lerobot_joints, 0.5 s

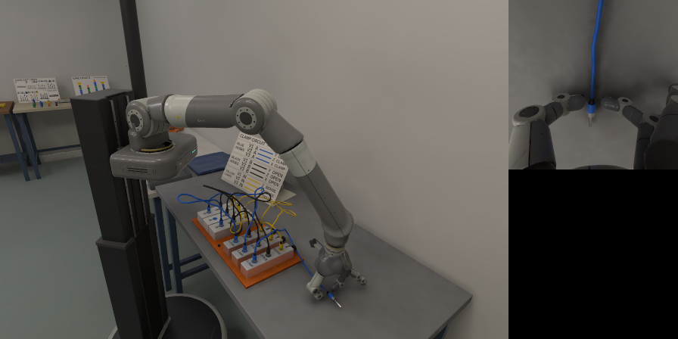R joints 18 75 9 71 -22 39 -53, 693 -130 870, 3 2 -100, 79 61 3, 25, tips 0 -25 158, 30 125 157, 0 23 160, -30 124 157. Torso joints 996. Base. Camera 556 -867 1619, -15 90 -41, 98 17 3
{"j1.pos": 17.5, "j2.pos": 74.8, "j3.pos": 8.6, "j4.pos": 70.8, "j5.pos": -22.4, "j6.pos": 39.4, "j7.pos": -52.9, "grip.pos": 16, "thumb_x.pos": 0.0, "thumb_y.pos": -25.0, "thumb_z.pos": 157.5, "index_x.pos": 30.3, "index_y.pos": 124.6, "index_z.pos": 156.9, "middle_x.pos": 0.0, "middle_y.pos": 22.9, "middle_z.pos": 160.0, "ring_x.pos": -30.3, "ring_y.pos": 124.3, "ring_z.pos": 157.0, "t1.pos": 995.6, "forward.pos": 0.0, "left.pos": 0.0, "turn_left.pos": 0.0}

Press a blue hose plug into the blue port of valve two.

{"j1.pos": 17.5, "j2.pos": 74.9, "j3.pos": 8.6, "j4.pos": 70.9, "j5.pos": -22.4, "j6.pos": 39.2, "j7.pos": -52.9, "grip.pos": 10, "thumb_x.pos": 0.0, "thumb_y.pos": -20.0, "thumb_z.pos": 157.5, "index_x.pos": 30.3, "index_y.pos": 124.8, "index_z.pos": 157.6, "middle_x.pos": 0.0, "middle_y.pos": 17.9, "middle_z.pos": 160.0, "ring_x.pos": -30.3, "ring_y.pos": 124.5, "ring_z.pos": 156.8, "t1.pos": 995.7, "forward.pos": -0.1, "left.pos": 0.0, "turn_left.pos": 0.0}
